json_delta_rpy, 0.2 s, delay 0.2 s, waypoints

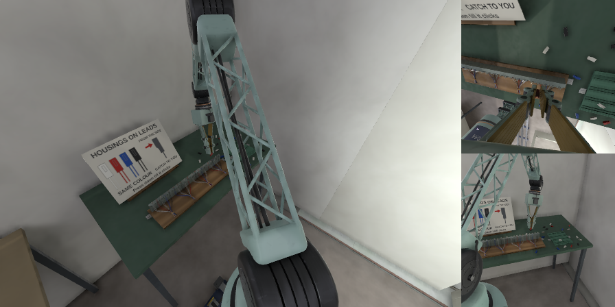R 670 -415 141, -29 19 -94, -3 -98 -19, 10. Camera 34 146 820, 49 -58 -64, -76 -64 0

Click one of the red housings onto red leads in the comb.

{"arm": {"position": {"x": 6.9, "y": 32.1, "z": -14.0}, "rotation": {"roll": -9.3, "pitch": 16.2, "yaw": 2.1}, "grip": 0.00}}
